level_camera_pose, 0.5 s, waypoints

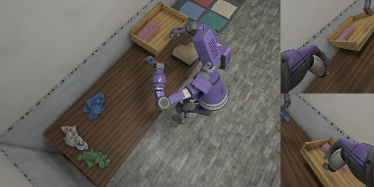R 339 1272 1170, -26 96 6, -94 -27 20, 12, tips 15 33 124, 21 60 125, 4 60 125, -12 61 122. L 107 1270 866, -12 97 22, 45 25 -86, 12, tips 15 -33 125, 21 -60 126, 4 -61 125, -13 -61 122. Base. Camera 1583, 2 91 41, 100 -2 0
R585818543474596506406473520012t500500500i500500500m500500500r500500500 L527818466488597522545525414012t500500500i500500500m500500500r500500500 B500500500

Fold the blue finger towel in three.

R585818542474596506406473520013t499499501 B500580501
